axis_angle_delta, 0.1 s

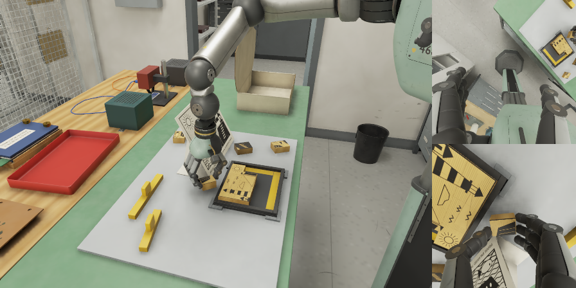R 477 -362 51, 1 0 -100, 100 0 1, 40, tips 0 -30 145, 23 28 147, 0 28 147, -23 25 146. L 312 126 523, 0 0 -100, 0 -100 0, 126, tips 0 76 145, 23 -74 147, 0 -74 147, -23 -74 147. Base. Camera 728 335 611, -32 -79 -52, -92 38 -1

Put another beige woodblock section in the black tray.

right position: -0.1 0.0 2.1; rotation: 0.03 0.04 1.00 1.5; gripper: 2.5; thumb: 0.0 0.9 -0.2; index: 0.0 -0.5 -0.1; middle: 0.0 -0.7 -0.1; ring: 0.0 -0.1 0.0
left position: 0.0 0.0 0.0; rotation: -0.55 -0.83 -0.01 0.1
base: 0.0 0.0 0.0
